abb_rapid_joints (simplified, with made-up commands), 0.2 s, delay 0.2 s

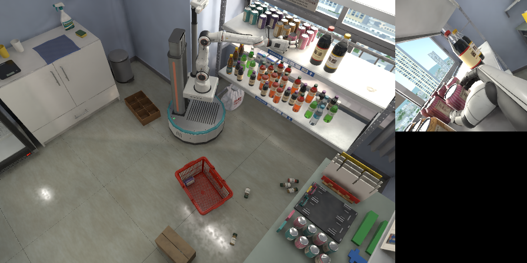R joints -4 -5 96 -109 -17 -160, 738 161 1149, 57 81 -17, 82 -57 1, 68, tips 22 20 177, 34 110 178, 9 110 178, -14 60 80, -31 59 73. Torso joints 202. Base. Camera 447 -1743 2333, -14 57 -81, 97 25 1
MoveAbsJ [-3.7,-4.7,96.4,-108.9,-17.2,-159.9], v10, fine, tool0;
g_MoveTo 68.1;
Set_thumb [22.0,20.4,176.8];
Set_index [33.9,109.8,178.3];
Set_middle [9.3,109.8,177.6];
Set_ring [-13.9,60.3,80.4];
Set_little [-31.0,58.6,72.6];
Set_torso [202.1];
Set_base [0.0,0.0,0.0];

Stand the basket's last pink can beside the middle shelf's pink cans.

MoveAbsJ [-1.3,-7.0,98.2,-109.4,-19.7,-158.9], v100, fine, tool0;
g_MoveTo 74.2;
Set_thumb [21.0,18.4,176.8];
Set_index [33.9,114.0,178.3];
Set_middle [9.2,113.8,177.5];
Set_ring [-13.9,57.2,88.1];
Set_little [-30.0,55.6,80.6];
Set_base [0.1,0.2,0.0];
